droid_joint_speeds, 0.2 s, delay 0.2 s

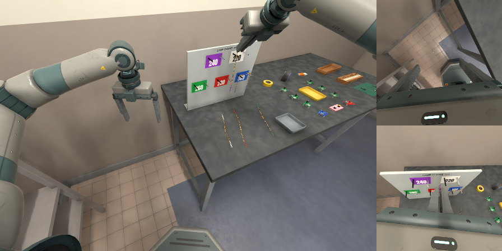R joints 103 39 -77 100 -110 78 -132, 761 -167 1187, 68 17 -71, 24 -97 0, 6. L joints 85 45 -74 113 -89 102 -113, 556 229 963, 0 0 -100, 0 -100 0, 128. Torso joints 659. Base. Camera 135 5 1384, 68 4 -73, 6 -100 0

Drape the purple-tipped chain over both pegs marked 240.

[-0.01, -0.24, -0.04, -0.06, -0.11, 0.02, 0.18, 1.00, 0.00, 0.00, 0.00, 0.01, 0.00, 0.00, 0.01, 0.00, 0.000, 0.000, 0.000, 0.00]
